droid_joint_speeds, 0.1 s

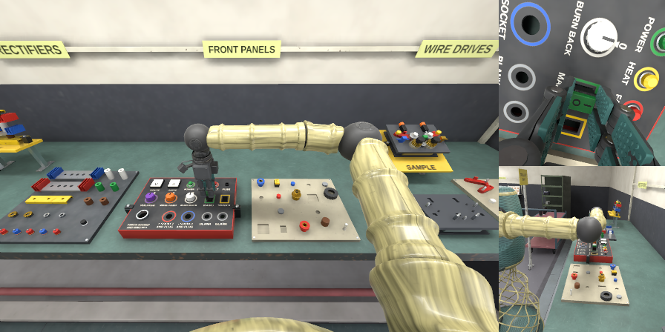R joints 92 28 88 105 -88 -88 -1, 682 28 900, 0 0 -100, 98 -21 0, 27. Torso joints 572. Base. Head -12 38. Camera 123 -18 1435, 77 -16 -61, -21 -98 0

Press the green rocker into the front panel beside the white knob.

[-0.02, 0.01, -0.04, 0.01, -0.03, 0.04, 0.00, 1.00, 0.000, 0.000, 0.000, 0.00, 0.00, 0.00]
